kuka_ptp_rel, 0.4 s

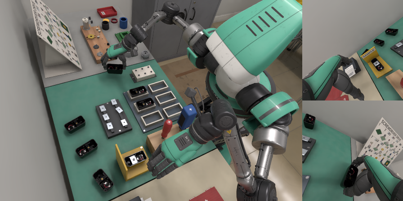R joints 146 88 -112 127 65 -82 64, 534 -359 856, 1 -1 -100, 91 -41 1, 75, tips 15 2 125, 24 92 125, 6 92 125, -10 40 61, -21 40 55. L joints 98 39 -34 110 58 -117 44, 570 189 1003, 0 1 -100, -100 -1 0, 96, tips 15 12 123, 21 -106 124, 4 -106 125, -13 -107 122, -28 -104 102. Torso joints 89. Base. Camera 775 337 1584, -35 -49 -80, -89 45 11

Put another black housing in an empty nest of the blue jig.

R: PTP_REL {A1 0.69, A2 6.79, A3 5.88, A4 0.65, A5 16.81, A6 7.80, A7 -34.06}
R: GRIP(60.4)
R: SET_ring({ring_x 0.0, ring_y 0.5, ring_z -1.5})
R: SET_little({little_x -0.3, little_y 1.1, little_z -2.2})
L: PTP_REL {A1 -0.01, A2 -0.01, A3 -0.02, A4 -0.07, A5 -0.03, A6 0.05, A7 -0.05}
